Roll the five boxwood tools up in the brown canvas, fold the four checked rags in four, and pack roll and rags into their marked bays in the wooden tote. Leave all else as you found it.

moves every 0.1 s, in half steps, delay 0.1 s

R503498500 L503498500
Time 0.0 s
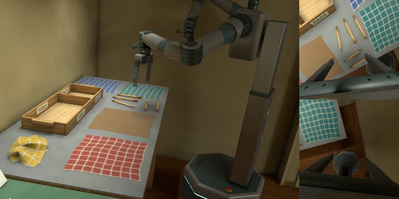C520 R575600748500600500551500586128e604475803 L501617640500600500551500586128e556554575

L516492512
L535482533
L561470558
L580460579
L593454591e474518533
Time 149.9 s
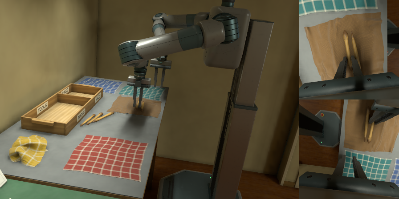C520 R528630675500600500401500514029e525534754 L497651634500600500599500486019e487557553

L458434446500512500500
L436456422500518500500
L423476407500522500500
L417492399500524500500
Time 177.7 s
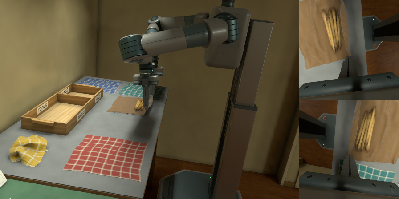C520 R519640666512599498402512513002e518539744 L509639607512599498598488486002e490547528

R456494505496500469500 L452494507496500469500e489490526
R456500505495500468500 L452500507496500466500
R456506505495500465500 L452506507495500465500
R458510504495500462500 L454512508496500463500
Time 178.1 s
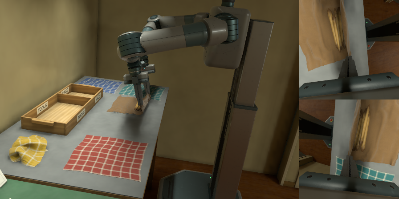C520 R512639667527596497405527513002e516538742 L502638608527596496595472487002e488545531

R458514504493502461500 L455518507495500462500
R460518504493502461500 L458524507496498460500
R465520502493500461500 L462528505495498459500
R469520504493500463500 L470528505495500462500
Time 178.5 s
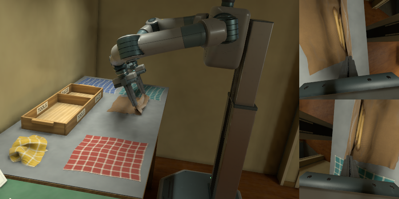C520 R505642668546588494412547512002e514543736 L495640609546588493588453488002e487549538

R476518502495500468500 L476526505495500468500
R483512500497500477500 L486518503497500477500
hold
hold
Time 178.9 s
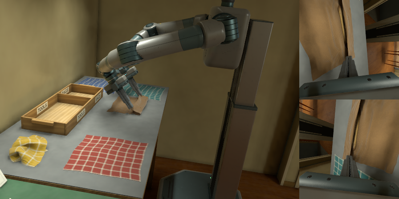C520 R501645668560579491422561511002e511551728 L490644610561579491578439489002e488557548

hold
hold
L500498500
hold
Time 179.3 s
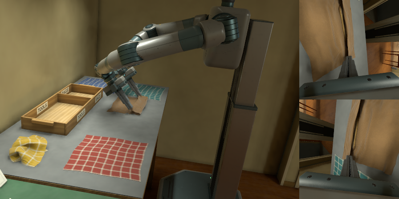C520 R500645668563577491424564510002e511552727 L490645610564577491576436490002e488558550

R500498500500500497500 L499500499501500499500
R496500502500500494500e491506478 L497500500500500494500
R492502500500500489500 L493504499498500490500
R486506503498500484500 L490506502498500484500
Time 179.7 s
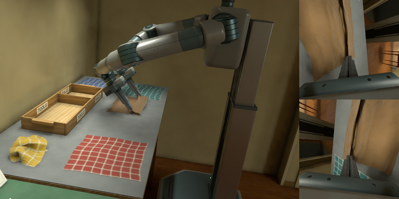C520 R500645668565576491425565510002e510552726 L489645610565576491575435490002e488558550

R483508503498500482500 L487508502498500482500
R484508502498500482500 L487506502498500482500
R487506502498500484500 L490504502498500484500
R493502499498500490500
